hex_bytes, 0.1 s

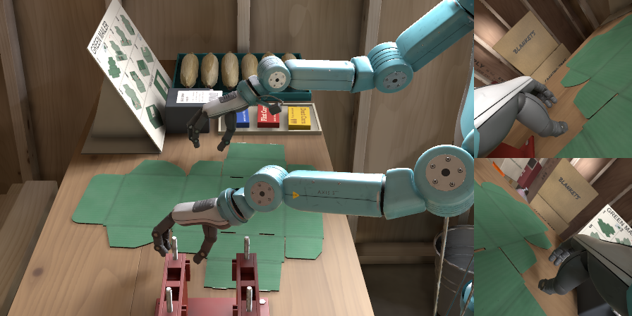R -63 741 1410, -27 96 -5, -95 -28 -17, 44, tips 15 18 125, 21 76 125, 4 77 125. L -96 740 989, -27 96 4, 95 28 -15, 44, tips 15 -17 124, 21 -76 125, 4 -76 125. Base. Camera 772, 0 48 88, 100 0 0

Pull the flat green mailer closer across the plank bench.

8067E48318008008008B180080080080080080080080080080081D82B8008008008A2800800800800800800800800800800800800
